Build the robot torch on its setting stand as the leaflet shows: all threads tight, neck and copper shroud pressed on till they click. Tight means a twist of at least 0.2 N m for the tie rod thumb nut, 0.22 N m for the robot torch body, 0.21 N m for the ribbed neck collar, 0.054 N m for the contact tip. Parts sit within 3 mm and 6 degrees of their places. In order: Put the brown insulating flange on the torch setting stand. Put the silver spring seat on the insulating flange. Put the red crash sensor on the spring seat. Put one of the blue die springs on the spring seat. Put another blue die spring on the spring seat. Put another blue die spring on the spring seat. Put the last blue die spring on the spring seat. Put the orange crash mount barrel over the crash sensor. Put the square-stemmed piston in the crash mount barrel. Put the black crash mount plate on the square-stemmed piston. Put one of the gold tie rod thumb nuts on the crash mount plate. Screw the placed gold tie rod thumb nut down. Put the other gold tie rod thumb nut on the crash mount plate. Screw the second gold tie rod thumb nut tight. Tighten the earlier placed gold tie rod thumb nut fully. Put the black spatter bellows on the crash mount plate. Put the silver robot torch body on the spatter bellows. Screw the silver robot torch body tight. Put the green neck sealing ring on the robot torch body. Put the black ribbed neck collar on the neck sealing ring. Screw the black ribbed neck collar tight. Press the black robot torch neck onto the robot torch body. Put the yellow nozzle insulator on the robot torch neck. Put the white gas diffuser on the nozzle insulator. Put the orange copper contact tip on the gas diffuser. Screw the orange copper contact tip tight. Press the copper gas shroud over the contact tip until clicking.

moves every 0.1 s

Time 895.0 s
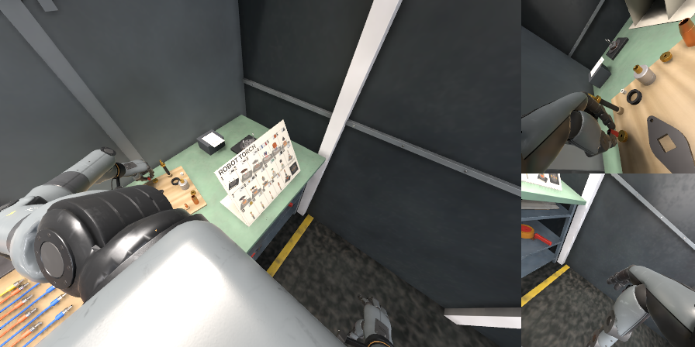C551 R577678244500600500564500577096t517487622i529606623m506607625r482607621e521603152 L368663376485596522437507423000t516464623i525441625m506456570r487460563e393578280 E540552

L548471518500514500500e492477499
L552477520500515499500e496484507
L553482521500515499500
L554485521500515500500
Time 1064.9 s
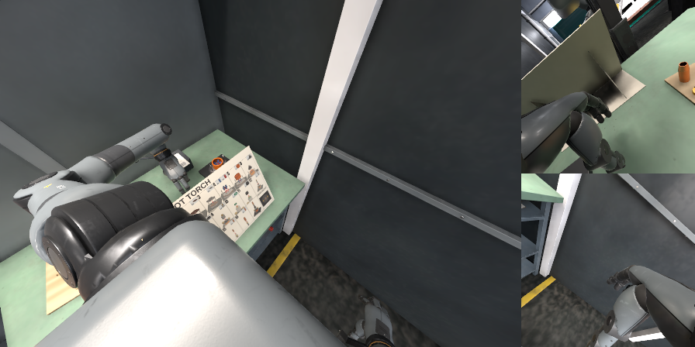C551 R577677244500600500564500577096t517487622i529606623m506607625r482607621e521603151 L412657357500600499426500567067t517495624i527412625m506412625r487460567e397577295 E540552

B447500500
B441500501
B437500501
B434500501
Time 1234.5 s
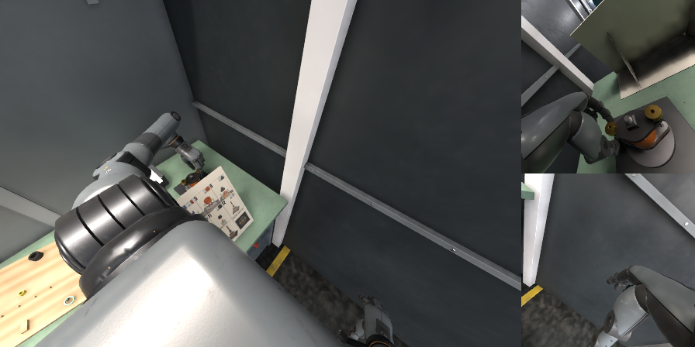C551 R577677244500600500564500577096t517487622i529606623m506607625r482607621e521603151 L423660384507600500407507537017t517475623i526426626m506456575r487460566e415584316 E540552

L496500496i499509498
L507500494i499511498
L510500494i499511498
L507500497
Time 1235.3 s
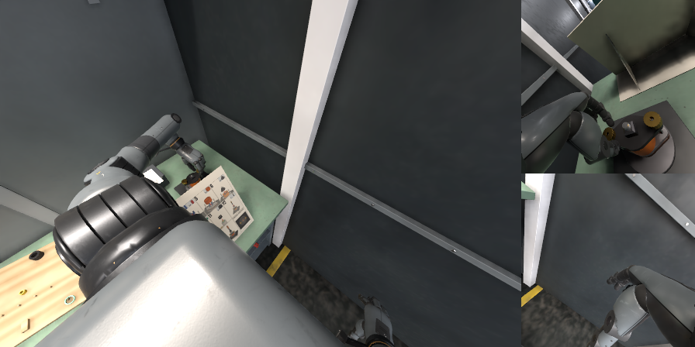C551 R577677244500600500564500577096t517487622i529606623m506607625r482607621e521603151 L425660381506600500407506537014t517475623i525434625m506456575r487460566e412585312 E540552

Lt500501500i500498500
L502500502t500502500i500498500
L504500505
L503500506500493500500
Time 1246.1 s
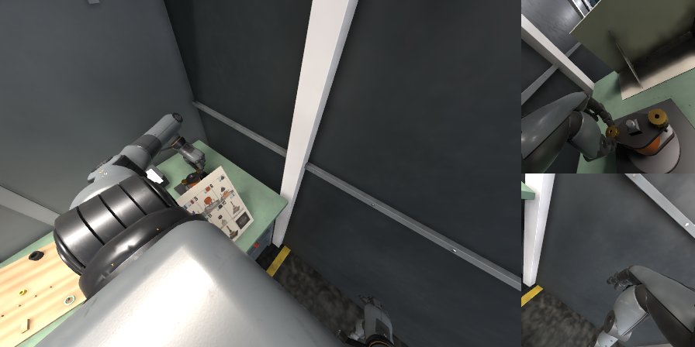C551 R577677244500600500564500577096t517487622i529606623m506607625r482607621e521603151 L427660383506600500408506539006t514469623i525437624m506455564r487458557e413585314 E540552

L501500500500519500500
L501500500500519500500
L501500500499518500500
L501500499499518500500
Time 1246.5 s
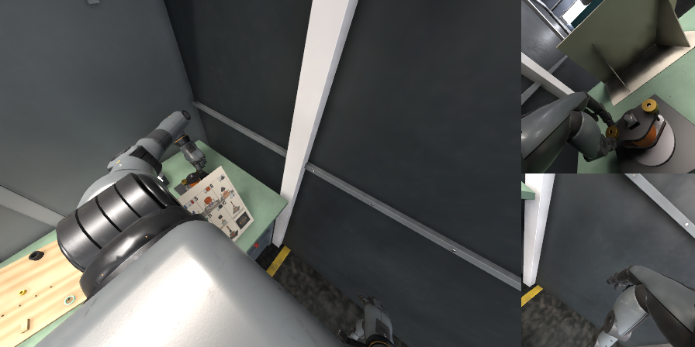C551 R577677244500600500564500577096t517487622i529606623m506607625r482607621e521603151 L427660383507600498423507563006t514469623i525437624m506455564r487458557e421584321 E540552

L501500499500519501500t510469486r500499499
L501500499500519501500
L501499499500518500500
L501500499499518500500
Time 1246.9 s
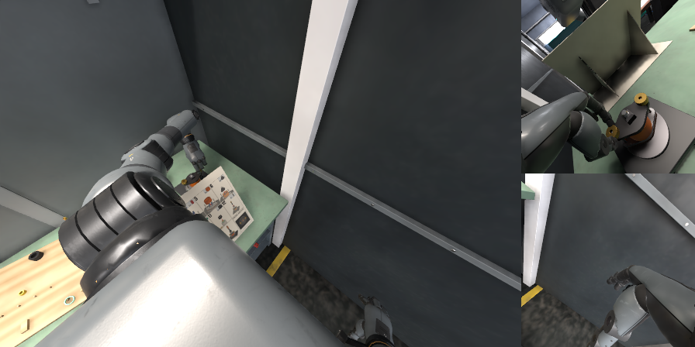C551 R577677244500600500564500577096t517487622i529606623m506607625r482607621e521603151 L427660383506600496443506582007t517469623i525437624m506455564r486457556e427583326 E540552

L501500499499518501500
L500500499500518501500
L500500498500517500500
L500500499500510500500
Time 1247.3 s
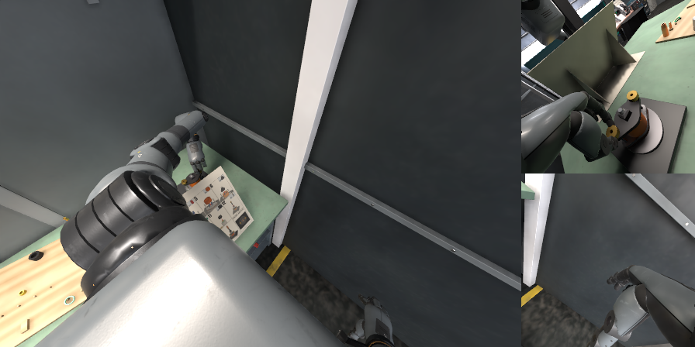C551 R577677244500600500564500577096t517487622i529606623m506607625r482607621e521603151 L427660382504600495466506594007t517469623i525437624m506455564r486457556e431583329 E540552

hold
hold
hold
Lt506470488i497530485
Lt503485496i499515495
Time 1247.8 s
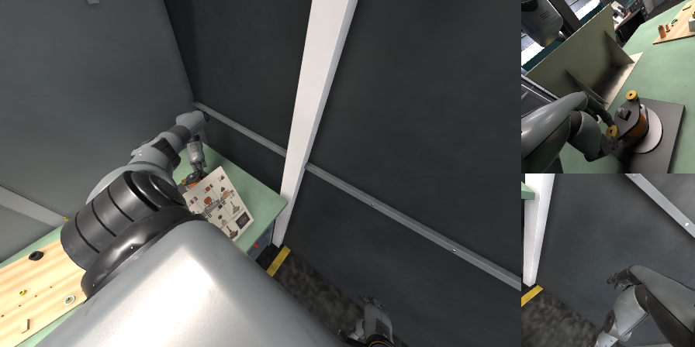C551 R577677244500600500564500577096t517487622i529606623m506607625r482607621e521603151 L427660383504600495466506594007t516469623i525437624m506455564r486457556e432583329 E540552

Lt501500500i500500501
Lt500501500i500499500
Lt500501500i500499500
Lt500501499i500498499
Lt501502499i500497499
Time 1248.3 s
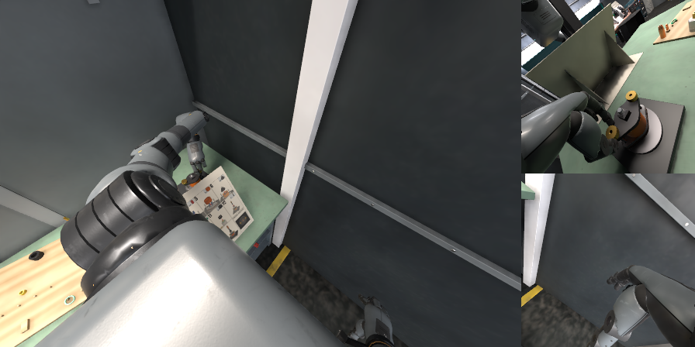C551 R577677244500600500564500577096t517487622i529606623m506607625r482607621e521603151 L427660382504600495466506594011t516472623i525435625m506455564r486457556e432583329 E540552

Lt501506500i500495500m500501504r500502504
Li500497501m500500506r500503506
Lt500503501m500500506r500502507
Lm500500506r500501506
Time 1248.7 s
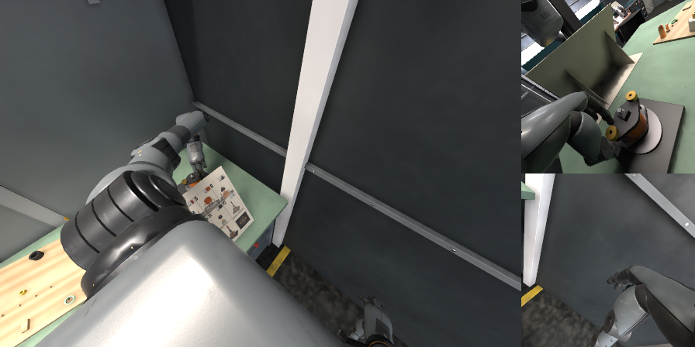C551 R577677244500600500564500577096t517487622i529606623m506607625r482607621e521603151 L427660382504600495466506594018t517478623i526431625m506456569r487460562e432583329 E540552

Lt500499500m500501505r500500504
Lt500499500r500500503
Lm500500502
L500499500500493500500
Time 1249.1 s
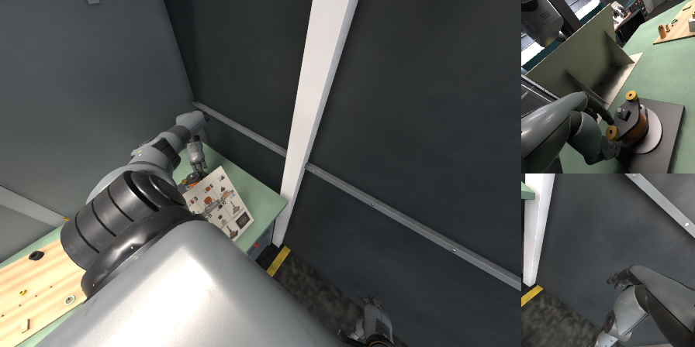C551 R577677244500600500564500577096t517487622i529606623m506607625r482607621e521603151 L427660382504600495466506594017t517477623i526431625m506457574r487460566e432583329 E540552

L500500500500483500500
L499500500500473500500
L498500500500467500500
L498500500501464500500e468501478
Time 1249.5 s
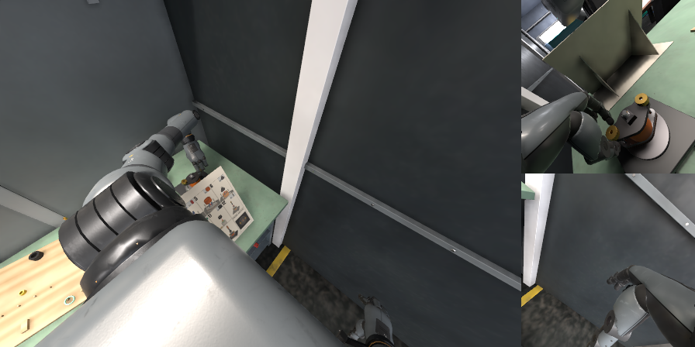C551 R577677244500600500564500577096t517487622i529606623m506607625r482607621e521603151 L427660383505600496435506575017t517477623i526431625m506456575r487460567e426584325 E540552

L498500500501463500500
L499499500500464499500
L499499501501466499500
L500499500501472499500
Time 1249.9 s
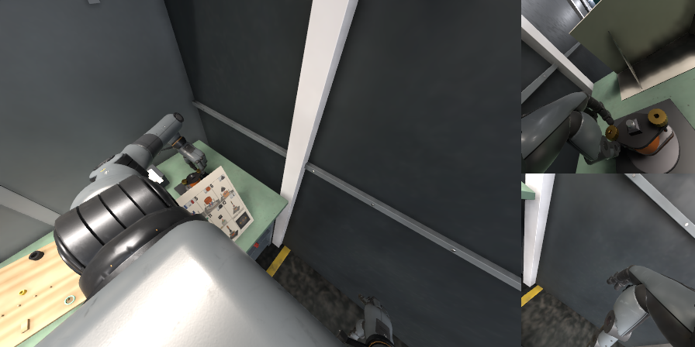C551 R577677244500600500564500577096t517487622i529606623m506607625r482607621e521603151 L427660383506600500405506531017t517477623i526431625m506456575r487460567e413585313 E540552

L500499500500480499500
L500500500500488499500
L500500500501495500500
hold
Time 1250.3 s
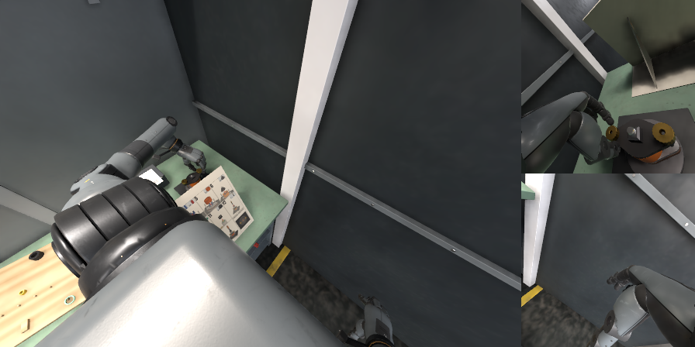C551 R577677244500600500564500577096t517487622i529606623m506607625r482607621e521603151 L427660383506600501401506511017t517477623i526431625m506456575r487460567e408586306 E540552

hold
L500500500t500497500i500504500
Lt500495500i500506500
Li500506500
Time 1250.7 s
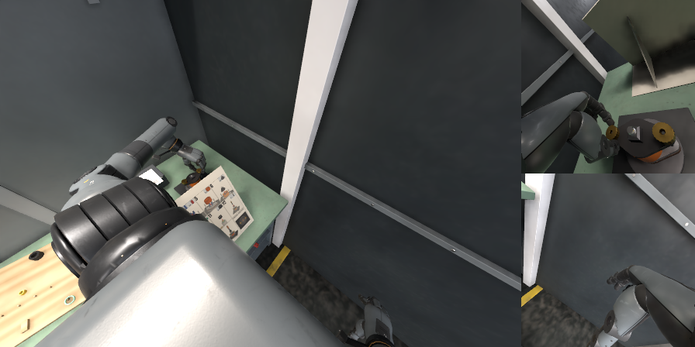C551 R577677244500600500564500577096t517487622i529606623m506607625r482607621e521603151 L427660383506600502401506511012t517473624i525435625m506456575r487460567e408586306 E540552

Lt500496500i500506500
Lt500499500i500503499
Lt501486496i499516494m500500498r500500498
Lt503474491i498527488m500500497r500500497
Lt504467486i497533483m500500497r500500497
